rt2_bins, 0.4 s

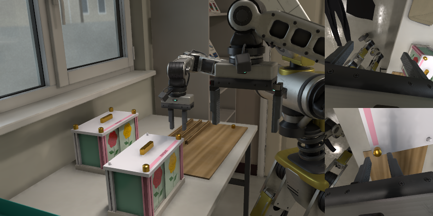R 366 -214 232, 1 0 -100, 79 -62 1, 37. L 380 301 413, 0 0 -100, 71 -71 0, 110. Base. Camera 686 859 626, -23 -93 -28, -97 25 -4

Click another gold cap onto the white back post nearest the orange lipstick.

0 109 69 133 133 126 131 169 128 128 128 128 128 128 0 128 128 128
